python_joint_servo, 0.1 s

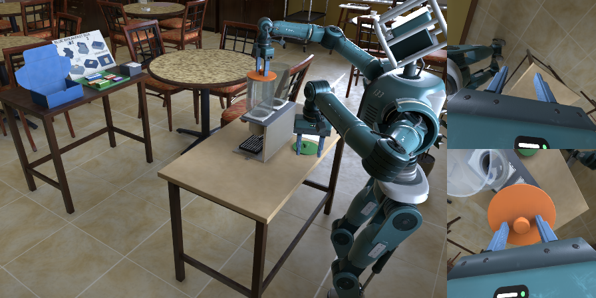R joints 117 37 -112 56 -70 98 -23, 575 -332 434, 1 0 -100, -63 77 -1, 56. L joints 117 71 -94 127 -70 102 -31, 330 280 392, -1 0 -100, 100 4 -1, 55. Torso joints 464. Base. Camera 362 1337 1009, 20 -84 -51, -97 -23 1
right.servo_j([2.049, 0.638, -1.954, 0.980, -1.215, 1.705, -0.394])
right.gripper.move(0.056)
left.servo_j([2.042, 1.238, -1.644, 2.209, -1.217, 1.779, -0.532])
left.gripper.move(0.055)
torso.move(0.464)
base.move(0.000, 0.000, 0.000)

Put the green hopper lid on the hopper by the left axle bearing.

right.servo_j([2.054, 0.634, -1.952, 0.972, -1.214, 1.714, -0.397])
